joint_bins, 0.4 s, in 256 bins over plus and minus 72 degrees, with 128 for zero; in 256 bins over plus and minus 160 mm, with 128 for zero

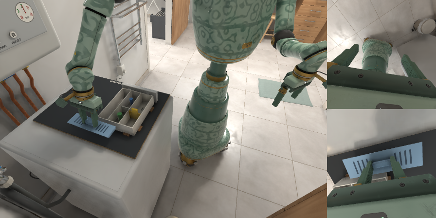R joints -35 94 -39 60 -21 28 145, 141 -767 80, 14 -16 -98, -74 -67 0, 43. L joints 28 -7 -35 85 65 -142 93, 410 17 111, 0 0 -100, 0 -100 0, 110. Torso joints 485. Base. Camera 671 -695 608, -63 31 -71, 44 90 0

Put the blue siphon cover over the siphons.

155 151 87 158 172 119 96 76 128 128 128 128 128 128 128 255 128 128 128 128
